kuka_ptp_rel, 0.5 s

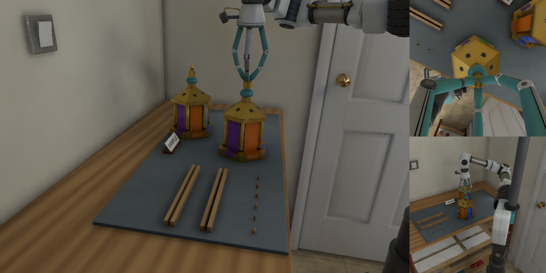R joints 73 83 -55 107 -88 111 -25, 384 -427 259, -4 -4 -100, -65 -76 6, 7, tips 0 -9 199, 9 5 199, -9 6 199. Torso joints 421. Base. Camera 915 326 441, -42 -82 -38, -89 45 2

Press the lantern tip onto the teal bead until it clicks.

PTP_REL {A1 -1.66, A2 0.54, A3 -0.80, A4 0.08, A5 -0.64, A6 -2.35, A7 -0.51}
GRIP(0.0)
SET_thumb({thumb_x 0.0, thumb_y -6.5, thumb_z 2.4})
SET_index({index_x 11.7, index_y 5.9, index_z 6.7})
SET_middle({middle_x -12.4, middle_y 5.5, middle_z 6.4})
